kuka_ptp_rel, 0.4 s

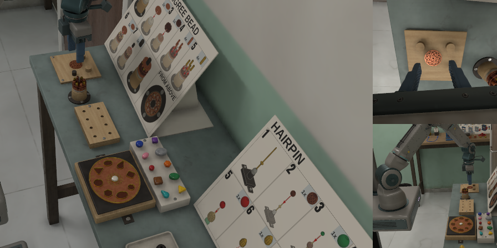R joints -34 42 8 97 -8 42 42, 473 349 57, -1 -1 -100, 8 -100 1, 50. Torso joints 562. Base. Camera 105 -792 984, 41 59 -70, 88 -45 15

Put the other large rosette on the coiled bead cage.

PTP_REL {A1 -0.37, A2 1.08, A3 -0.13, A4 -0.78, A5 -0.22, A6 -0.45, A7 0.14}
